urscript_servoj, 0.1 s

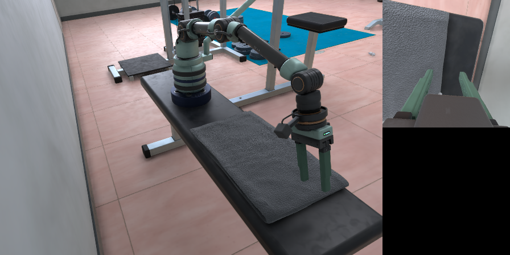R joints 4 74 30 58 -89, 664 -49 530, 31 -2 -95, 95 -8 31, 50. Camera 911 -482 989, -74 38 -56, 50 86 -8
servoj([0.0729, 1.2917, 0.5159, 1.0186, -1.5604])
rq_move(96)

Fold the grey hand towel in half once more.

servoj([0.0744, 1.3169, 0.5363, 0.9724, -1.5608])
